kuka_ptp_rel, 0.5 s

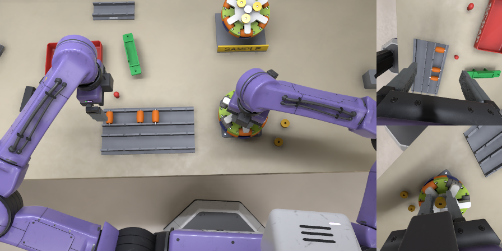R joints 97 22 97 103 -39 -121 -33, 423 -5 97, 0 0 -100, 40 92 0, 32. L joints 145 72 55 107 -24 -129 -7, 438 365 175, 0 0 -100, 100 7 0, 94. Torso joints 580. Base. Camera 142 132 963, 29 1 -96, 5 -100 0

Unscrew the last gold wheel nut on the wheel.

R: PTP_REL {A1 2.96, A2 -0.21, A3 -2.87, A4 -0.48, A5 0.33, A6 3.28, A7 10.73}
R: GRIP(20.5)
L: PTP_REL {A1 0.11, A2 -0.07, A3 0.01, A4 -0.04, A5 0.17, A6 -0.14, A7 0.11}
